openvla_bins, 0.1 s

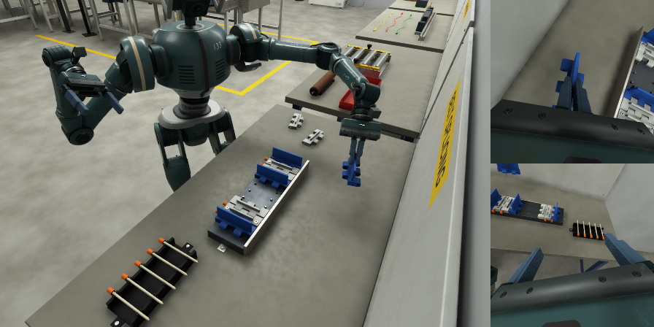R -393 -149 820, 67 73 -14, -38 18 -91, 110. L 330 -8 900, -19 98 -3, -96 -18 21, 6. Base. Camera 707, 1 -78 -62

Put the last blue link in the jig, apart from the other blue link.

128 128 128 128 128 128 255 116 127 124 128 117 119 1 128 128 128
